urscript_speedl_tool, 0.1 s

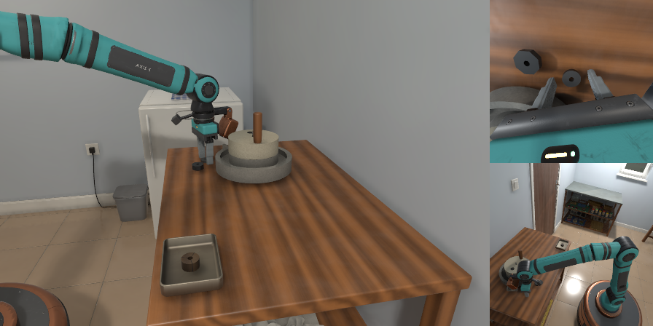R -131 371 995, 0 100 0, -46 0 89, 61. Camera 1185, 0 37 93, 100 1 0

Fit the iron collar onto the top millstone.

speedl(in_tool([0.000, 0.000, 0.000, 0.00, 0.00, 0.00]), a=5)
rq_move(200)
